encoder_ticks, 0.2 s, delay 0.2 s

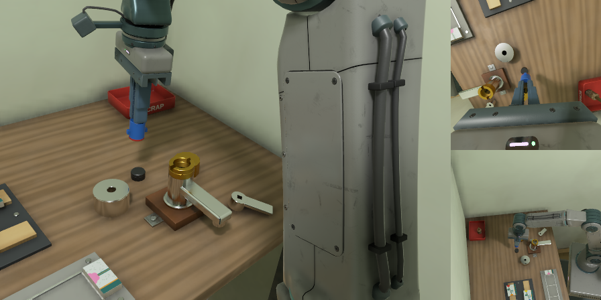R joints -1 15 2 96 3 69 -94, 537 36 130, 1 6 -100, 100 10 1, 7. Torso joints 393. Camera -28 205 452, 72 -44 -54, -45 -88 12
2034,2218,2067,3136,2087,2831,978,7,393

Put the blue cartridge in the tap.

2099,2078,2057,3259,2130,2876,789,0,393
